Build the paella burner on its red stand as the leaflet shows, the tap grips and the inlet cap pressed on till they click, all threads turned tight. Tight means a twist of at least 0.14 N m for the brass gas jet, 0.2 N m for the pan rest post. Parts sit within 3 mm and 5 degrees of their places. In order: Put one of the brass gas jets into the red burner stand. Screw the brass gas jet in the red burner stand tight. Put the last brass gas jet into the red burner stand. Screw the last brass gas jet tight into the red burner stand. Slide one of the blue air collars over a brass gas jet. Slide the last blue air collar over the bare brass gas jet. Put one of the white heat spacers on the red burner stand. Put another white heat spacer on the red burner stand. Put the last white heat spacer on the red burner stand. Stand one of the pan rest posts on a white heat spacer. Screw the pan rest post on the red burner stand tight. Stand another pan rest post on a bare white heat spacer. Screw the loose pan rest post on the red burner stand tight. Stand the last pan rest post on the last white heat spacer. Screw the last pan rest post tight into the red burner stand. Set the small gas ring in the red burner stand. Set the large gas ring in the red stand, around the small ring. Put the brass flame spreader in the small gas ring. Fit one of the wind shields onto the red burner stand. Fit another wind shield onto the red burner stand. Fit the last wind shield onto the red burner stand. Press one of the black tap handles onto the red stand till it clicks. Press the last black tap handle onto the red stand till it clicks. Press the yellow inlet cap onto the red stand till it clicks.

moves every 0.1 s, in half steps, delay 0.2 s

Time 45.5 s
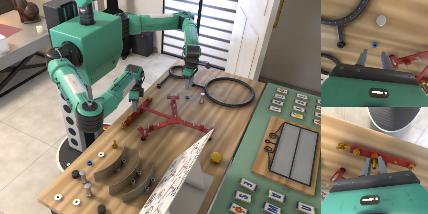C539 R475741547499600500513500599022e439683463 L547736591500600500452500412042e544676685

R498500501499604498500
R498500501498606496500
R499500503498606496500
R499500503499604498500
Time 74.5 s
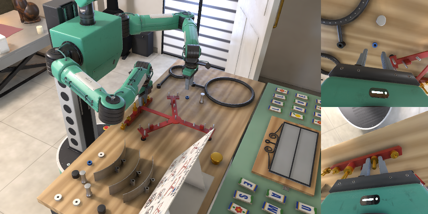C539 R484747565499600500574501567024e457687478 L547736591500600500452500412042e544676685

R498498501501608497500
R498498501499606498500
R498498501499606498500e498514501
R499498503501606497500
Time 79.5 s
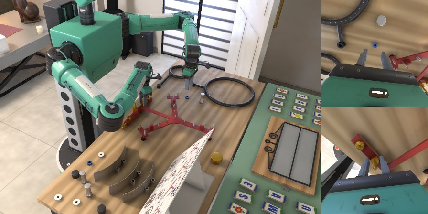C539 R484747565500600500568500426032e456695478 L547736591500600500452500412042e544676685

R499498498501394502500
R498498501500394500500e504476500
R497498499500394500500
R497498499500394500500
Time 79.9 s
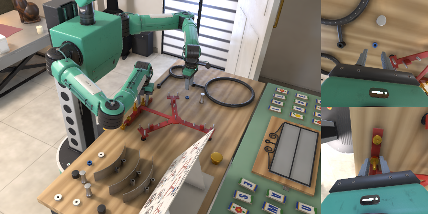C539 R484747565499600500599501489032e456692478 L547736591500600500452500412042e544676685

R497500499498394501500
R498500501499394503500
R498498501501392502500
R499498498501392502500
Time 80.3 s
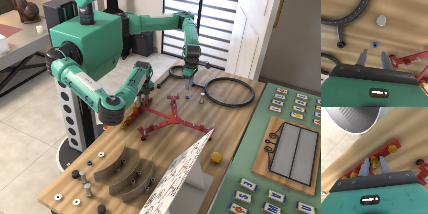C539 R484747565499600500569501573032e458686478 L547736591500600500452500412042e544676685

R498498496500394500500
R497498499500394500500
R498498501501394502500
R498498501501400502500
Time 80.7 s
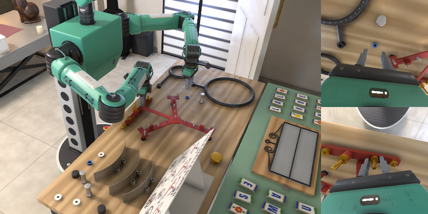C539 R484747565500600500504500600032e458684478 L547736591500600500452500412042e544676685

R497500499500424500500e501488502
R497500499500452500500
R497498499500478500500
hold
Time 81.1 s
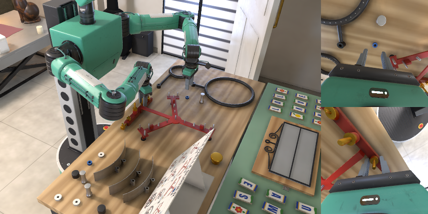C539 R484747565500600500442500581032e458681478 L547735591500600500452500412042e544675685

hold
R498498501500500500485
hold
hold
hold
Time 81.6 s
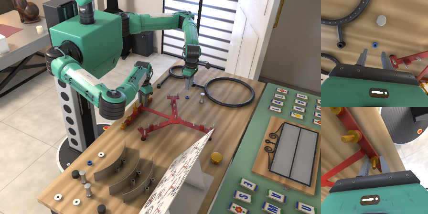C539 R484747565500600500437500578024e458680478 L547736591500600500452500412042e544675685

R497498499502514499500
R497498499502556499500
R497498499500592500490
R497498499499604498500e500508500
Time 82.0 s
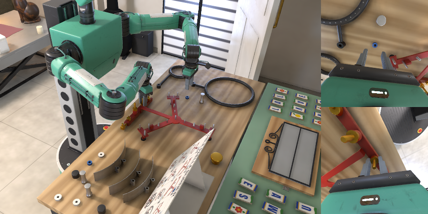C539 R484747565500600500441500580024e458680478 L547736591500600500452500412042e544675685

R498498501499606498500
R496498502499606498500
R496498502499606498500
R496498502499606498500
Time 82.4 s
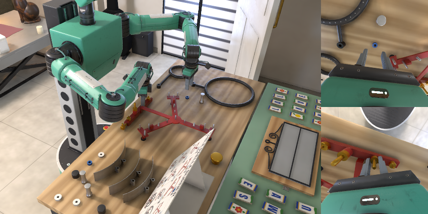C539 R484747565499600500512500599024e458683478 L547736591500600500452500412042e544676685

R496498502501606497500
R497498504501608497500e497514499
R497498504502608499500
R497498504502606499500
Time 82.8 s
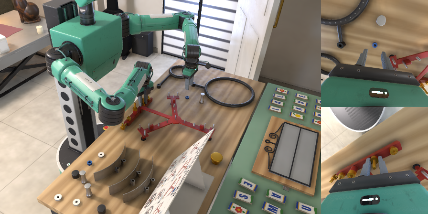C539 R484747565500600500586500551024e457688478 L547736591500600500452500412042e544676685

R497498504501606497500
R499498503501608497500
R499498503501606497500
R500498504501606497500e497514499
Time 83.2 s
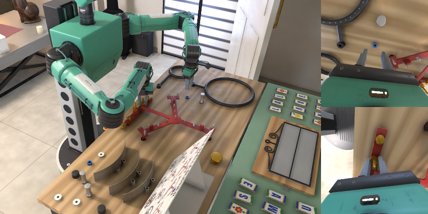C539 R484747565499600500598501481024e456691478 L547736591500600500452500412042e544676685

R500498504501606497500
R500498504501608497500
R500498504499606498500
R500498504499606498500
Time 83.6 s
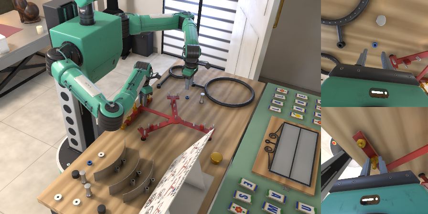C539 R484747565499600500553501415024e456695478 L547736591500600500452500412042e544676685

R500498504500608496500
R501498502500608496500
R501498502501606497500e494524506
R499498503501606497500
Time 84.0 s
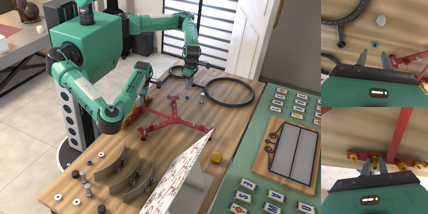C539 R484747565499600500474500404024e455701479 L547736591500600500452500412042e544676685

R499498503501606497500
R499498503501606497500e496524509
R499498503501598497500
R499498503501572497500
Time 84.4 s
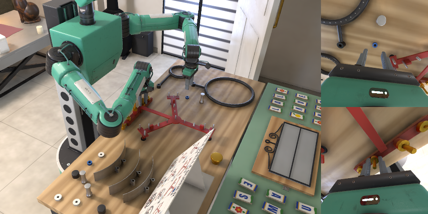C539 R484747565499600500412499453024e453706480 L547736591500600500452500412042e544676685

R499498503501546497500
R499498503501522497500
hold
hold
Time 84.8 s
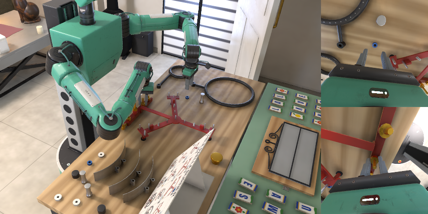C539 R484747565499600500401499510024e453711481 L547736591500600500452500412042e544676685

R499498503500500500510
R499498503500500500508
hold
hold
